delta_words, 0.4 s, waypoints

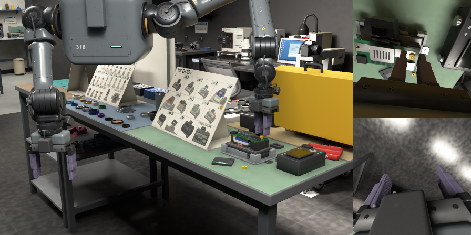R -351 437 1053, 0 100 0, -99 0 15, 94. L 295 411 1352, 0 100 0, 61 0 -79, 24. Base. Camera 1393, 0 26 97, 100 2 0

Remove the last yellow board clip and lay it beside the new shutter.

R right 0 L right 1 down 14 close 24 B500500500
